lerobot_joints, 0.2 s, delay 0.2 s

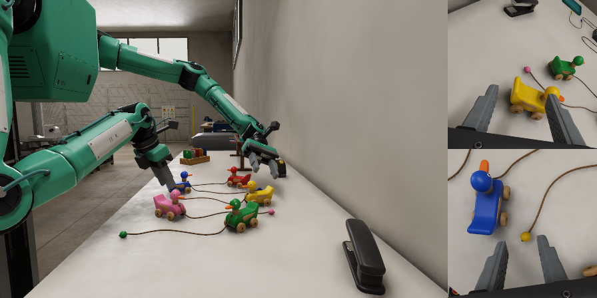R joints 12 26 -58 128 13 -87 -152, 374 -29 906, 35 28 -90, 62 -79 0, 35. L joints 79 16 -125 62 12 40 -95, 665 -37 932, -3 -89 -45, -92 -15 36, 56. Torso joints 780. Camera 454 -798 1106, 11 98 -14, 99 -11 -1
{"right_j1.pos": 12.2, "right_j2.pos": 26.1, "right_j3.pos": -58.0, "right_j4.pos": 128.1, "right_j5.pos": 13.0, "right_j6.pos": -86.8, "right_j7.pos": -152.0, "right_grip.pos": 32, "left_j1.pos": 79.0, "left_j2.pos": 15.9, "left_j3.pos": -125.0, "left_j4.pos": 61.6, "left_j5.pos": 12.0, "left_j6.pos": 40.1, "left_j7.pos": -94.8, "left_grip.pos": 51, "t1.pos": 780.5}

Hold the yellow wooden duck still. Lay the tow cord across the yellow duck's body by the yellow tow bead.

{"right_j1.pos": 12.4, "right_j2.pos": 25.8, "right_j3.pos": -58.5, "right_j4.pos": 124.3, "right_j5.pos": 13.2, "right_j6.pos": -83.8, "right_j7.pos": -152.4, "right_grip.pos": 32, "left_j1.pos": 76.5, "left_j2.pos": 11.9, "left_j3.pos": -124.7, "left_j4.pos": 56.8, "left_j5.pos": 12.5, "left_j6.pos": 40.4, "left_j7.pos": -94.8, "left_grip.pos": 37, "t1.pos": 781.2}
